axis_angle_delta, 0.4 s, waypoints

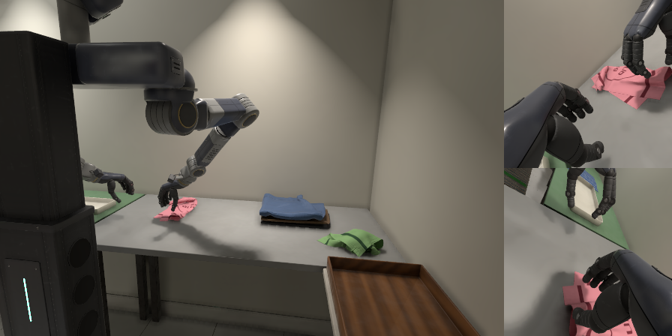R 466 -2 848, 5 15 -99, 34 93 16, 40, tips 15 19 125, 21 74 125, 4 74 125, -13 75 121, -28 77 109. L 448 183 887, 28 -21 -94, -86 39 -34, 45, tips 15 -17 124, 21 -77 125, 4 -77 125, -13 -78 122, -28 -80 109. Base. Camera -603 -515 1259, 97 14 -21, 15 -99 2

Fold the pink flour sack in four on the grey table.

right position: 0.7 2.3 -2.7; rotation: -0.35 -0.09 0.93 27.2; gripper: 4.0; thumb: 0.0 0.0 0.0; index: 0.0 -0.1 0.0; middle: 0.0 0.0 0.0; ring: 0.0 0.0 0.0; little: 0.1 0.0 0.0
left position: 0.0 0.0 0.0; gripper: 4.5; thumb: 0.0 -0.1 0.0; index: 0.0 0.0 0.0; middle: 0.0 0.0 0.0; ring: 0.0 0.0 0.0; little: 0.0 0.0 0.0
